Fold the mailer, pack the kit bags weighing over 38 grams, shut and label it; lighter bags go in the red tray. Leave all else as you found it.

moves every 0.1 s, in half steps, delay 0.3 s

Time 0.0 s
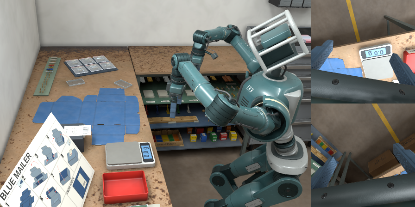C530 R561680637500600499473499404110e610637692 L530675546500600500474500404110e559633478

hold
R500494500 L500494500
R500480500e500482500 L500480500e500482500
R500464500e500464500 L500464500e500464500
R500454500e500454500 L500454500e500454500
R500456500e500456500 L500454500e500456500
R500462500e500458500 L500462500e500458500
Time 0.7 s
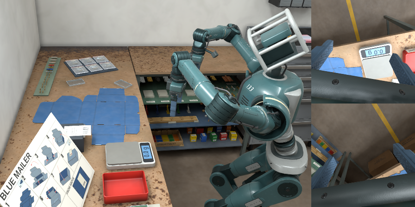C530 R561678637500600499473499404110e610635692 L530674546500600500474500404110e559631478

R500476500e500470502 L500476500e500470498
L500492500
hold
hold
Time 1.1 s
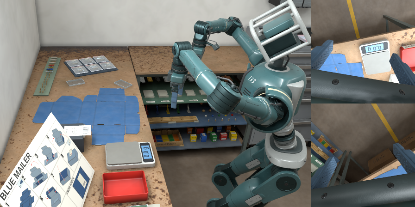C530 R561668637500600499473499404110e610626692 L530663546500600500474500404110e559622478

hold
hold
B501499501
B502497503
B505494505
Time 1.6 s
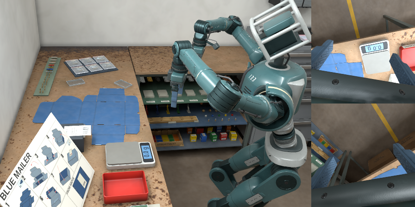C530 R561668637500600499473499404110e610624692 L530663546500600500474500404110e559620478

B508490508
B512486512
B515482515
B517479518
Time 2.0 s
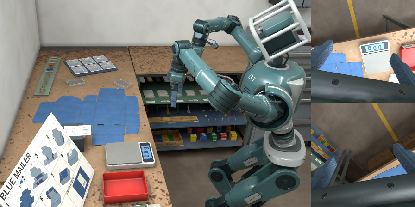C530 R559668638500600499474499403110e608624693 L529663547500600500475500403110e559620479

B519476520
B522474523
B524471525
B526469527
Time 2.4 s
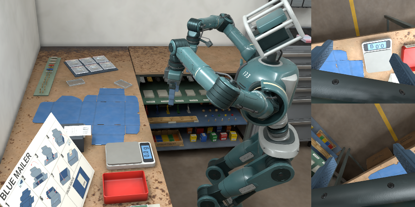C530 R552668643500600499479499402110e599624700 L526663551500600500479500402110e560620484

B528467529
B530465530
B531464531
B531463532
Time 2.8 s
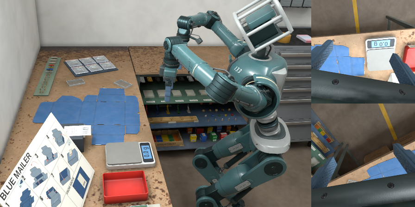C530 R541668650500600499485499401110e583624711 L522663557500600500486500401110e560620492

B532462533
B532462533
B532462533
B532463533
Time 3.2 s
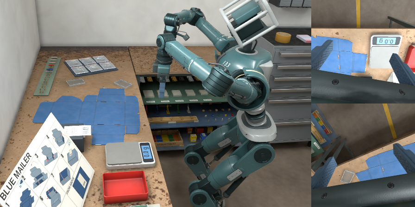C530 R525668659501600499494499400110e561624723 L515663564500600500495500400110e559620503

B531463532
B530464531
B529465530
B528468529
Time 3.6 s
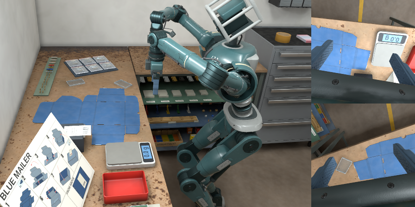C530 R506668667501600499506499400110e537624734 L506663571499600500506500400110e556620515

B526470527
B524472524
B521474522
B519477520
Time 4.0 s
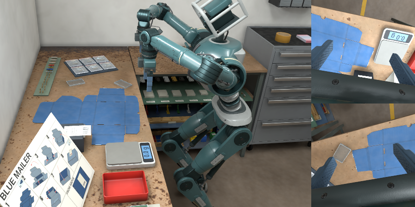C530 R491668671501600499514499401110e514624742 L499663576500600500514500401110e553620525

B516480517
B514483514
B511487511
B508490508
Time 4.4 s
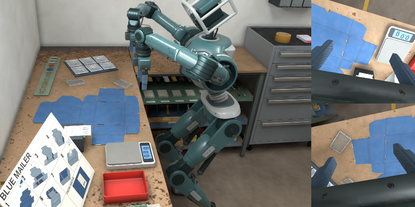C530 R477668674501600499521499402110e497624746 L492663580500600500522500402110e551620532

B504494505
hold
hold
hold
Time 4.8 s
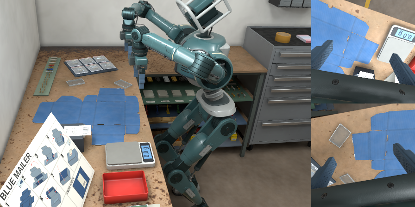C530 R472668675501600499524499403110e487624748 L489663581500600500524500403110e549620536

hold
hold
hold
L500502506504498500500
L501504516508496500500
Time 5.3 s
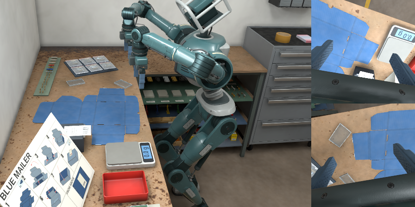C530 R471668675501600499524499403110e487624748 L489663582500600500525500403110e549620537

L501506526514492499500
L502508538520488499500
L504510548526482497500e504506496
L505508558532478497500e504504496
L505502568538474494500e504510494
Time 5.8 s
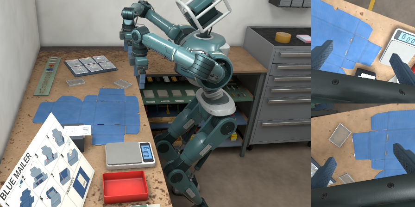C530 R471668675501600499524499403110e487624748 L489664585500600506528506404110e548621536

L506498578545470488500e502514492
L506490584549464484500e504516492
L506480586553458478500e506516490
L504470588557452471500e506518490
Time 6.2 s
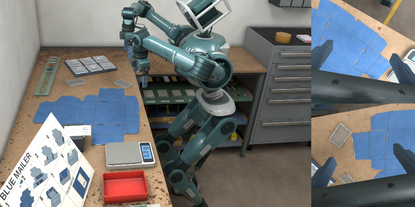C530 R471668675501600499524499403110e487624748 L490665597500596528543526413110e549622535

L498458586560448463500e504520490
L488448579564444455500e504522490
L475438569568442447500e502524490
L462432554569438437500e502524490
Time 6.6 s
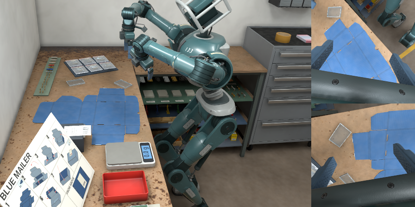C530 R471668675501600499524499403110e487624748 L491661615500578563571544445110e550626533

L444432539571436429500e496526492
L425438519573436423500e492528494
L410450498574436417500e490530494
L399464477576436410500e488530497
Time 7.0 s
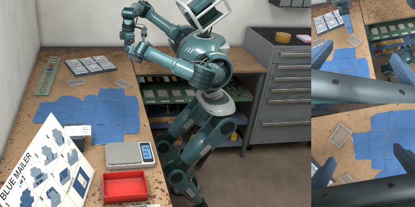C530 R471668675501600499524499403110e487624748 L487649630489542590597523501110e550630532

L394482457576436408500
L393502439576436408500
L400520424576436410500
L412538414574436413500
